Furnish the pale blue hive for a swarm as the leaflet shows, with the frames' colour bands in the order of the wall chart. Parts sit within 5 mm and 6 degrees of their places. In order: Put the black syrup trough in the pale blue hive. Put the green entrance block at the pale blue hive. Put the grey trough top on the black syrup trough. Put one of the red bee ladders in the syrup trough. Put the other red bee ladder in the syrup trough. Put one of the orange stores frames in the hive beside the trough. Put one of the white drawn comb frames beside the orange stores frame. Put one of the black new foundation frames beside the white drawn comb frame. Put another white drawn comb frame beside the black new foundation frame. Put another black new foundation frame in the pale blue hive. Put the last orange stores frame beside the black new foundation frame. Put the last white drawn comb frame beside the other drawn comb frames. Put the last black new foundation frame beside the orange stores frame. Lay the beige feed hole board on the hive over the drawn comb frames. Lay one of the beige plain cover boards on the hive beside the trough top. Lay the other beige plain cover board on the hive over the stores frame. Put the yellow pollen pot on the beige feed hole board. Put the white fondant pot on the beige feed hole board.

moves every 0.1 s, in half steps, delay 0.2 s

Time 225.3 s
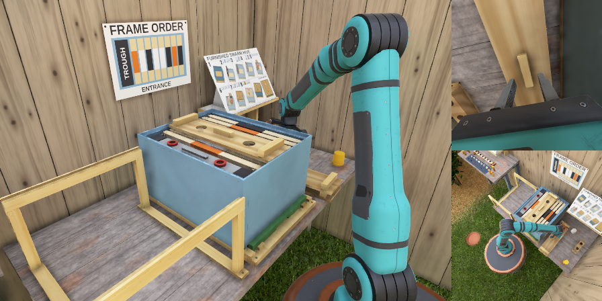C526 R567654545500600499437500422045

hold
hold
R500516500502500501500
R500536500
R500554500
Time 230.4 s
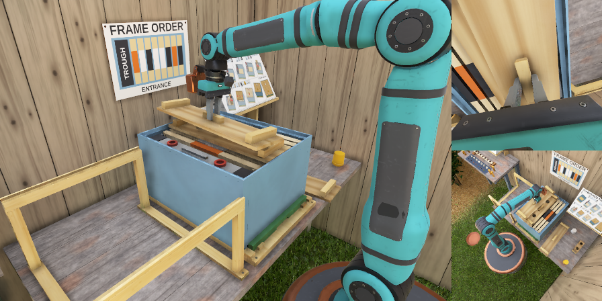C526 R484586484492600496430491429021

R451554465498488503500
R473550482
R488538493
R498522496
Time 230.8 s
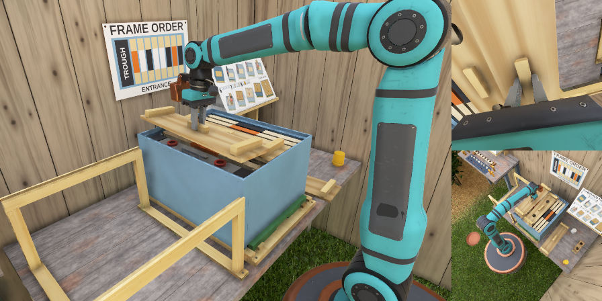C526 R474593477491599494434489426021

R499512497
hold
hold
hold
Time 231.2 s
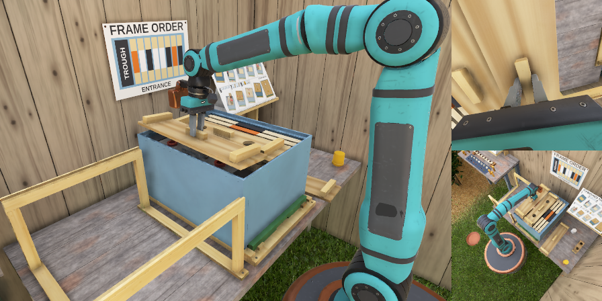C526 R474596476490599494434489425021

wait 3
R503494499
R503496502
hold
R502496501
hold
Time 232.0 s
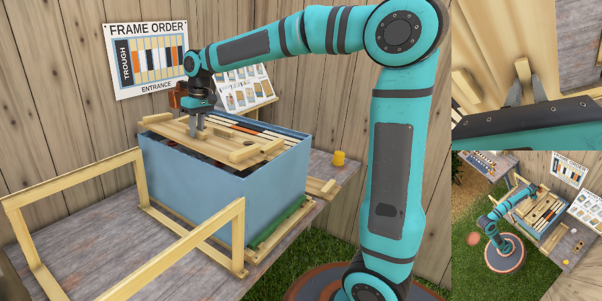C526 R474597477490599494434489425021

hold
R502504497
R502514497501498503500
R500524496
R500526496
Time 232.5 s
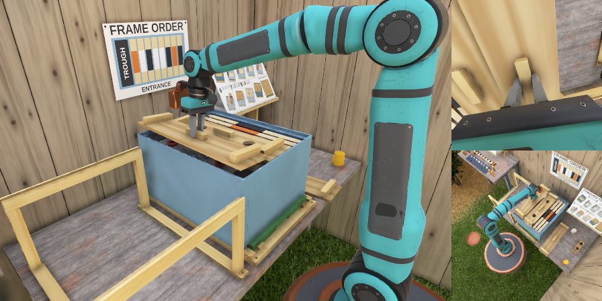C526 R474598477490599494435489425021

R504518493
R508510493
R509504496498500499500
R507506500497500498500
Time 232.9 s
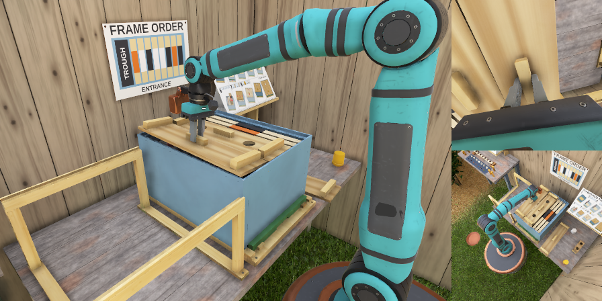C526 R474602476490599494435489425021

R507508504
R506508506498500496500
R504506505503500495500
R501506503509500492500
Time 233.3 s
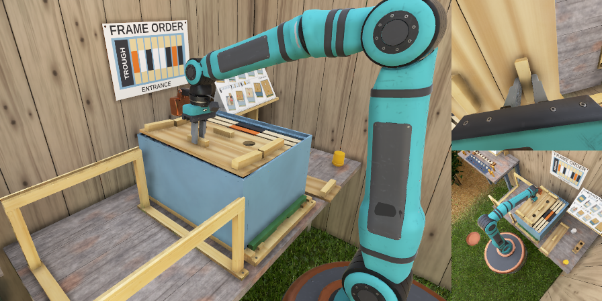C526 R475603477491599492435488425021

R498506499513498489500
R498508496514498487500
hold
R500504496506500494512
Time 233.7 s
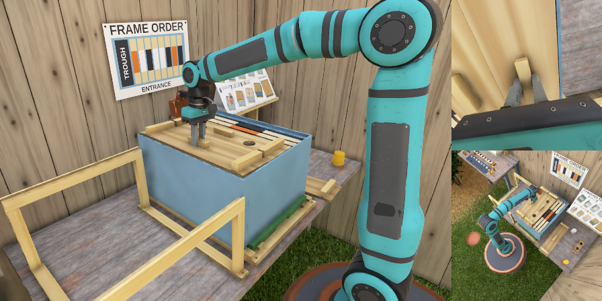C526 R475605477497600499434497425021

R501502498
R501500498500500500500
hold
hold
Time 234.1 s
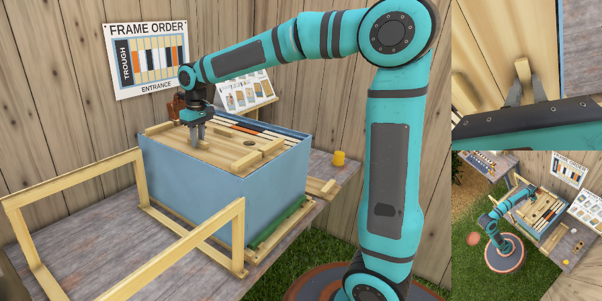C526 R475605477499600501434500424021

hold
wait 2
R503470499
R504442500
R519420511
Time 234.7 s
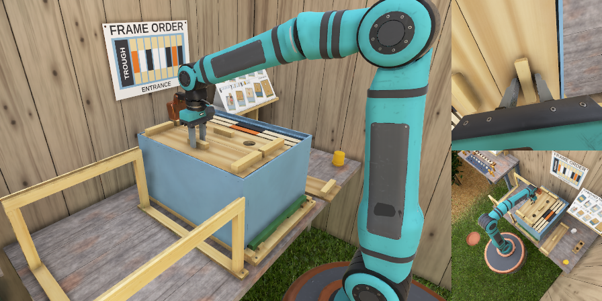C526 R475605477499600500435499424033

R537418528500500500512
R567438555
R592460576
R613480593
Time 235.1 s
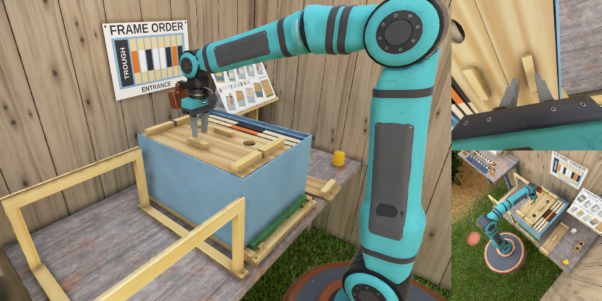C526 R479594480499600500435499424046

R620494599
R624502601500498500500
R626508602
R626510602
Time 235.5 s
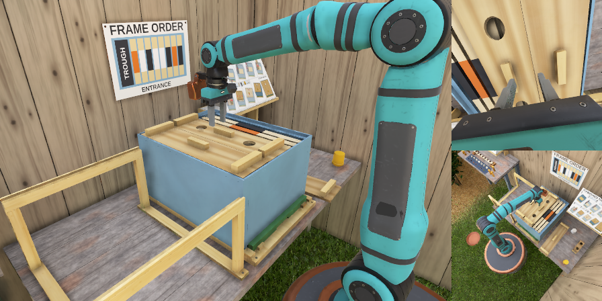C526 R496592495498600500435499424045

R626510602
R625512604
R625512604
R626514602
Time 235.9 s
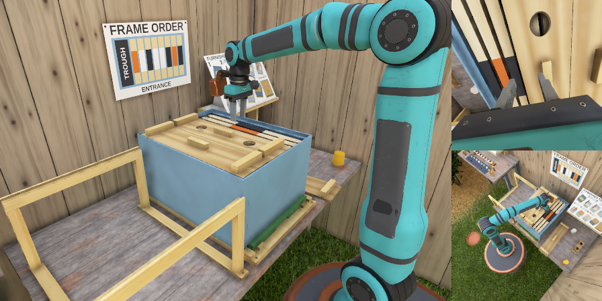C526 R515594511498600499435498424045

R624518601501498498500
R624522601
R623528599
R618548591
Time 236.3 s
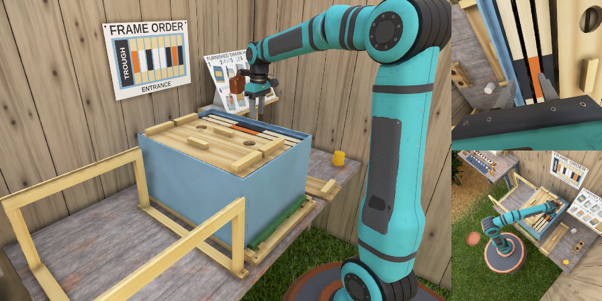C526 R534596527498600499436498424045

R611570580
R595598564502498497500
R580622546
R564638530
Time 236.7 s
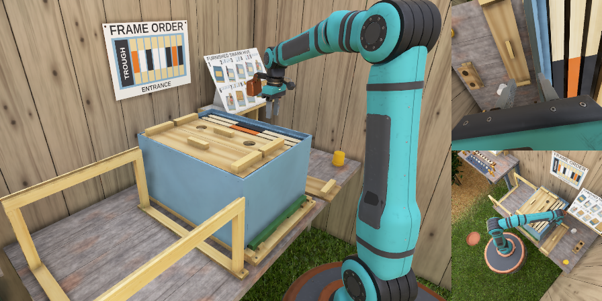C526 R551605540498600499436498423045

R553648517
R545652510
R539654504
R537654503
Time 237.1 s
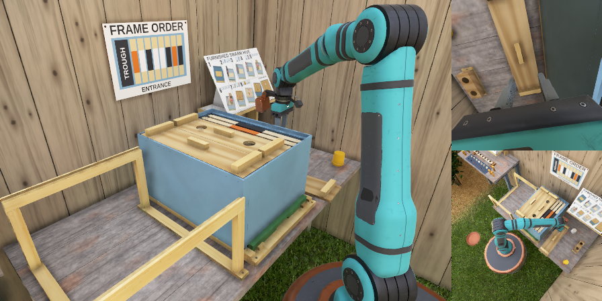C526 R561631545499600500436499423045

R533650503501498498500
R527636502
R522616499
R513584498
